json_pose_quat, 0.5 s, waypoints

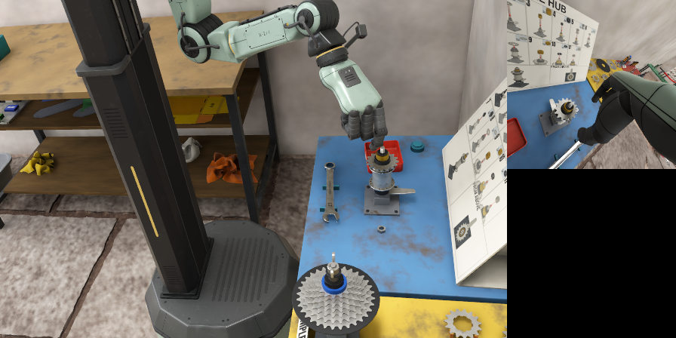R 500 -271 1017, 0 -1 -100, 54 -84 1, 43, tips 20 12 147, 20 96 144, 7 52 90, -13 48 79. Base. Camera 491 -1179 1679, -20 76 -62, 98 14 -14
{"arm": {"position": [0.500, -0.271, 1.017], "rotation": [0.004, 0.959, 0.284, 0.000], "gripper": 0.043, "thumb": [0.020, 0.012, 0.147], "index": [0.020, 0.096, 0.144], "middle": [0.007, 0.052, 0.090], "ring": [-0.013, 0.048, 0.079]}, "base": [0.000, 0.000, 0.000]}

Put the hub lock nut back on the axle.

{"arm": {"position": [0.520, -0.329, 1.017], "rotation": [0.015, 0.870, 0.493, 0.006], "gripper": 0.018, "thumb": [0.022, 0.030, 0.130], "index": [0.022, 0.083, 0.130], "middle": [0.007, 0.052, 0.089]}}
